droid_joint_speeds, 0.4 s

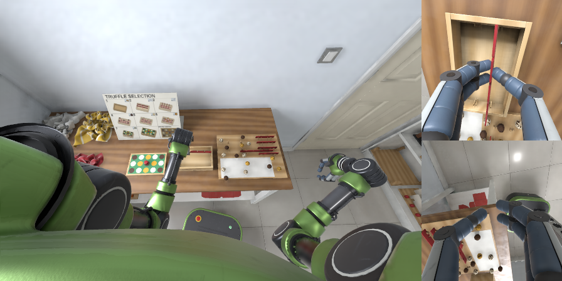R joints 38 3 110 29 -85 136, 454 -450 967, 0 0 -100, -98 -18 0, 13, tips 0 -16 145, 12 15 147, -12 15 147. L joints -1 -9 111 -13 -71 -164, 448 241 895, -11 4 -99, 96 27 -10, 0, tips 0 8 145, 12 -8 146, -12 -8 146. Torso joints 720. Base. Camera 97 14 1709, 48 12 -87, 23 -97 0

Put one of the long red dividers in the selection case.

[0.00, 0.00, 0.00, 0.00, 0.00, 0.00, 0.89, 0.000, 0.000, 0.000, 0.000, 0.000, 0.000, 0.000, 0.000, 0.000, 0.04, 0.00, -0.07, 0.02, 0.10, -0.01, 1.00, 0.000, 0.000, 0.000, 0.000, 0.000, 0.000, 0.000, 0.000, 0.000, 0.000, 0.000, 0.000, 0.000]
